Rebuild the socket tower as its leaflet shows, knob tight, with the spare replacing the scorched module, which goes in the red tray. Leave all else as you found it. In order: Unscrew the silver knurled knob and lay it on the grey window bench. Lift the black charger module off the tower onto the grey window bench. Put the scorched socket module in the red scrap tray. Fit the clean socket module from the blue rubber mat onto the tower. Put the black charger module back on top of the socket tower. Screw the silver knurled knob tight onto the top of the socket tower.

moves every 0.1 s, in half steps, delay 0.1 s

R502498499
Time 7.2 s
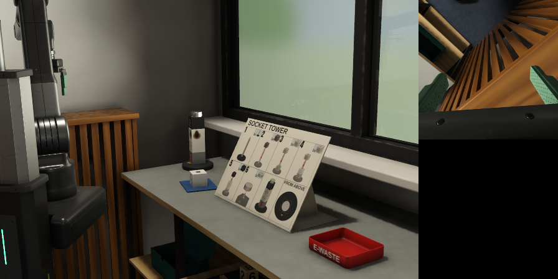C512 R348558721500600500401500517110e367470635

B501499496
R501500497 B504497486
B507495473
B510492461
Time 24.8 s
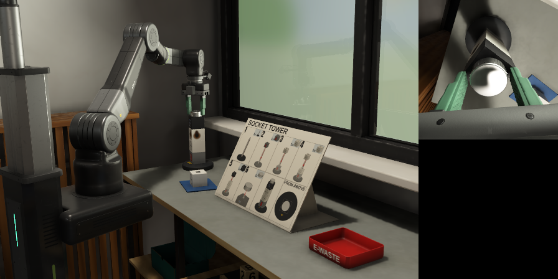C512 R482589780500600500581500442057e438507701

R499498497500608500500
R499498497500608500500
R499498497500610500500
R499498497500610500500
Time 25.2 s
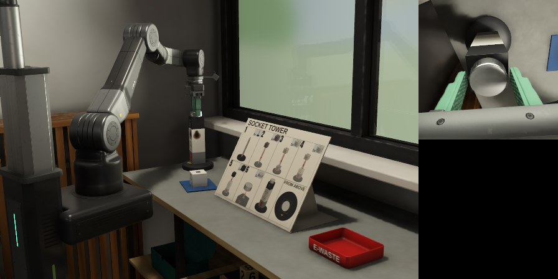C512 R482589780500600500516500401057e438507701

R499498497500608500500
R500498496500608500500
R502498497500610500500
R501498498500610500500
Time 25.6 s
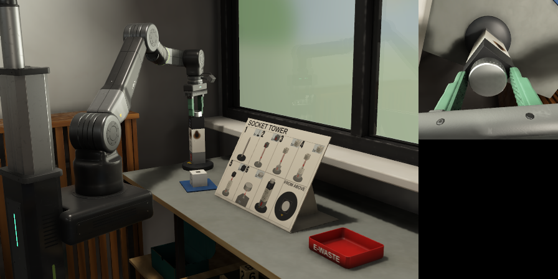C512 R482589780500600500437500422057e438507701

R499498497500610500500
R499498497500608500500
R499498497500608500500
R499498497500610500500
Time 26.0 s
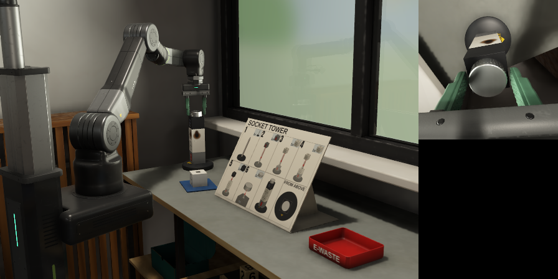C512 R482589780500600500400500494057e438507701

R500498496500610500500
R500498496500608500500
R501498498500608500500
R501498498500610500500
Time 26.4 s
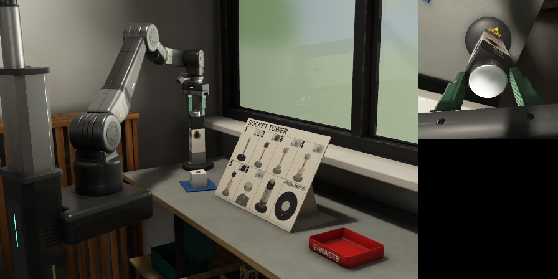C512 R482589779500600500429500570057e438507701

R499498497500610500500
R500498496500610500500
R499498497500608500500
R499498497501608498500
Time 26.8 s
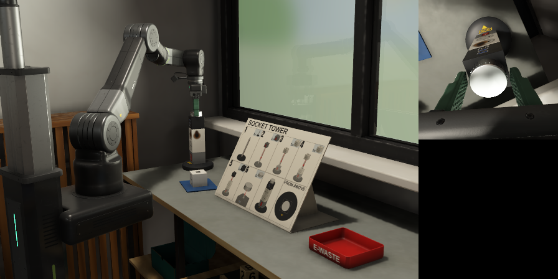C512 R482589780500600499515501599057e438508702

R499498497501610498500
R499498497502610501500
R502498497502608501500
R502498497500608500500
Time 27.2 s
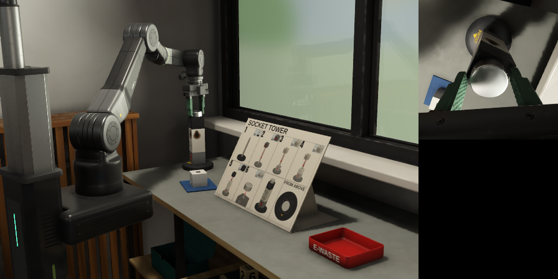C512 R482589780500600500577500564057e438507701

R499496497500610500500
R499498497500586500500
R499498497500540500500
hold
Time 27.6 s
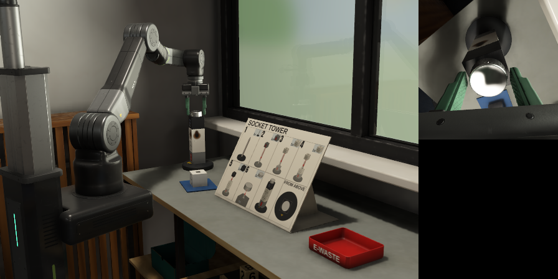C512 R482589780500600500600500493057e438507701

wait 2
R499498497500500500460
R499498497500500500460
R499498497500500500460
hold
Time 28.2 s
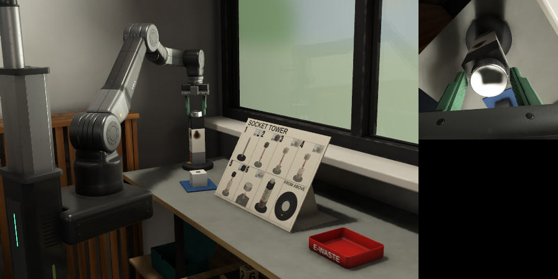C512 R482589780500600500599500489057e438507701

R502498497500500500460
R499498497501500498490
R499498497501474498490
R499498497500430500490
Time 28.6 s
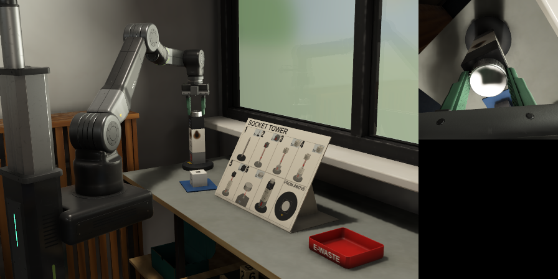C512 R483589780500600500600500491048e438507701

R499498497500402500500
R499498497500392500500
R499498497500390500500
R499498497500390500500
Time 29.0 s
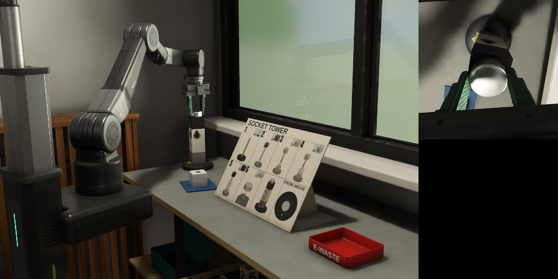C512 R483589780500600500579500561048e438507701

R499498497500392500500
R499498497500392500500
R499498497500390500500
R499498497500390500500
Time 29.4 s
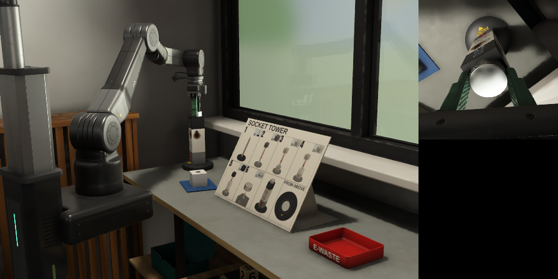C512 R483589780500600500509500600048e438507701

R499498497500390500500
R499498497500390500500
R499498497500392500500
R499498497500392500500
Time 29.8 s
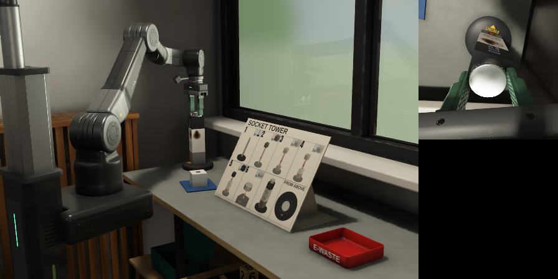C512 R483589780500600500432500573048e438507701

R499498497500390500500
R499498497500390500500
R499498497500390500500
R499498497500392500500
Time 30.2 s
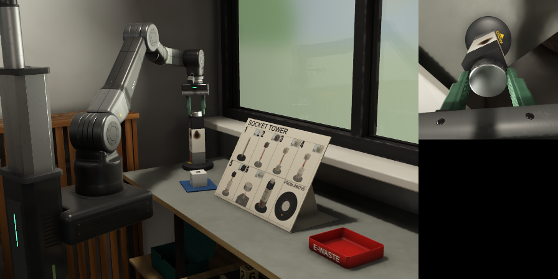C512 R483589780500600500400500499048e438507701

R499498497500392500500
R499498497500390500500
R499498497500390500500
R499498497500390500500
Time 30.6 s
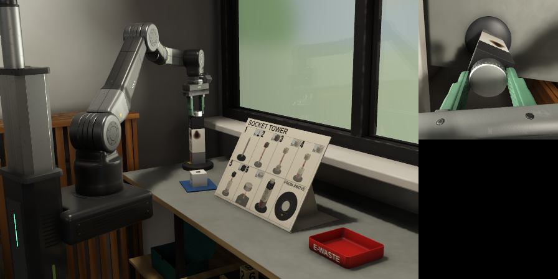C512 R483589780500600500434500425048e438507701

R499496497500390500500
R499496497500392500500
R499496497500392500500
R499496497500390500500
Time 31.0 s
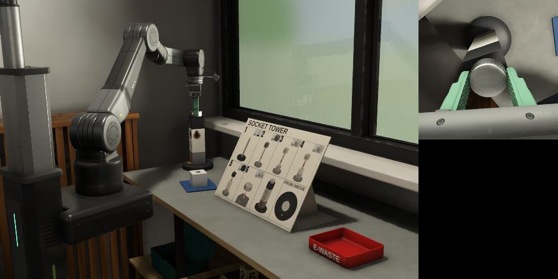C512 R483589780500600500511500401048e438507701

R499496497500390500500
R499496497500390500500
R499496497500416500500
R499498497500460500500
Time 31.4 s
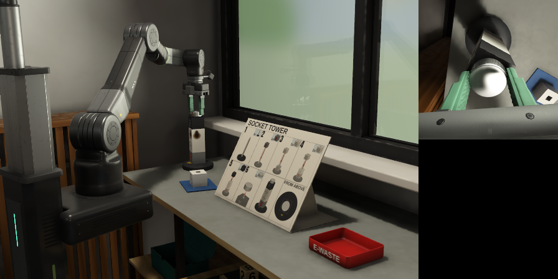C512 R483589780500600500580500440048e438507701

hold
hold
R499498497500500500510
R499498497500500500509
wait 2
